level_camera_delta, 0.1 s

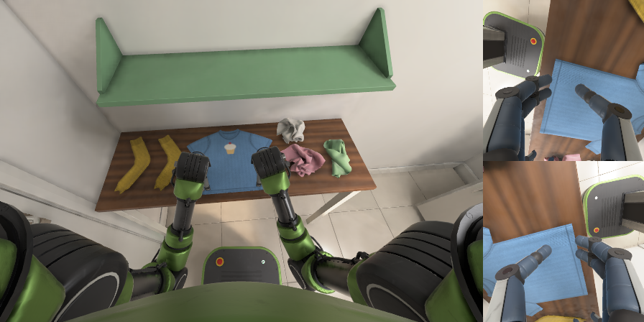R 80 643 324, 0 100 0, -9 0 -100, 35, tips 0 -27 145, 12 26 147, -12 26 147. L -148 642 305, 0 100 0, -25 0 97, 35, tips 0 26 145, 12 -25 147, -12 -25 147. Base. Camera 1531, 0 85 52, 100 0 0

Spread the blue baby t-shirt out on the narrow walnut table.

R499518498500499500501t500500500i500500500m500500500 L498518498501501500501t500500500i500500500m500500500
